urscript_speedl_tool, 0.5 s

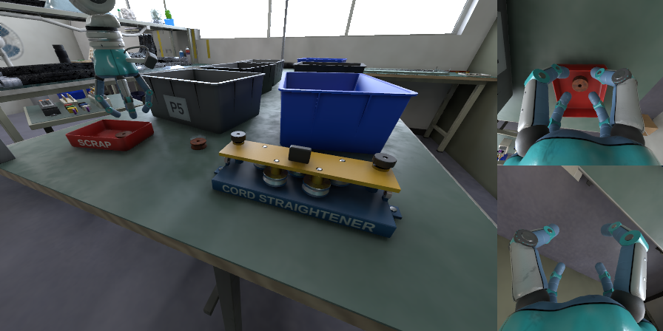R 401 18 34, 0 100 0, 52 0 86, 80, tips 0 -47 123, 47 0 123, 0 46 123, -46 0 123. L -286 126 449, 0 100 2, 58 2 -81, 46, tips 0 30 123, 30 0 123, 0 -29 123, -29 0 123. Base. Head 22 32. Camera 211, 0 54 84, 100 0 0

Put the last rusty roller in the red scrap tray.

speedl(in_tool([0.000, 0.000, 0.000, 0.00, 0.00, 0.00]), a=5) # right
rq_move(92) # right
set_thumb([0.000, 0.000, 0.000]) # right
set_index([0.000, 0.000, 0.000]) # right
set_middle([0.000, 0.000, 0.000]) # right
set_ring([0.000, 0.000, 0.000]) # right
speedl(in_tool([0.150, 0.150, 0.001, 0.00, 0.00, 0.00]), a=5) # left
rq_move(161) # left
set_thumb([0.000, 0.000, 0.000]) # left
set_index([0.000, 0.000, 0.000]) # left
set_middle([0.000, 0.000, 0.000]) # left
set_ring([0.000, 0.000, 0.000]) # left
set_base([0.000, 0.000, 0.000])
set_head([0.00, 0.00])
